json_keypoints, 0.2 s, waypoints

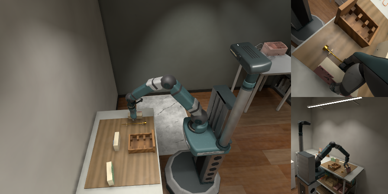R 526 -239 80, -3 -60 -80, 6 79 -60, 31, tips 15 22 124, 21 67 125, 4 68 125. Base. Camera 443 769 1129, -2 -76 -64, -100 7 -5
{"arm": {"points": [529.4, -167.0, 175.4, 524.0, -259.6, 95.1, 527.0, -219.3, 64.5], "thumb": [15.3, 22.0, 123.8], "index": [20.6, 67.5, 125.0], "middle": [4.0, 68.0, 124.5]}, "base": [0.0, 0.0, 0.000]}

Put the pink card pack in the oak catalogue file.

{"arm": {"points": [526.9, -138.6, 210.9, 511.7, -224.6, 126.7, 519.5, -197.2, 104.9], "thumb": [16.3, 37.0, 120.7], "index": [20.2, 56.3, 122.0], "middle": [4.2, 62.4, 122.6]}, "base": [0.1, 0.0, 0.001]}
